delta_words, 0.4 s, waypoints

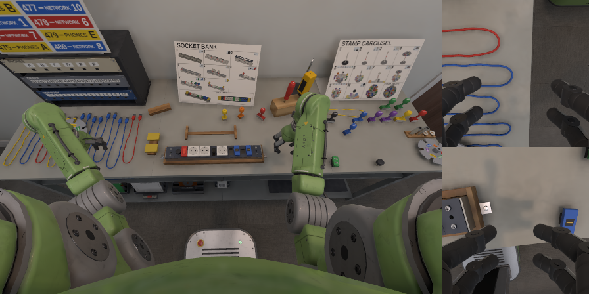R 269 672 375, -1 100 1, 100 1 -9, 39, tips 18 -27 147, 18 27 147, -18 28 146, -18 -28 146. L -499 669 326, 0 100 0, -1 0 -100, 74, tips 18 45 146, 18 -45 147, -18 -45 147, -18 45 147. Base. Camera 794, 0 87 49, 100 0 0

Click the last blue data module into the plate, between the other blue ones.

R right 91 down 49 near 13 cw 4 open 1t500500500i500500500m500500500r500500500 L right 0 tipaway 0 close 1t500499500i500501500m500500500r500500500 B500500500
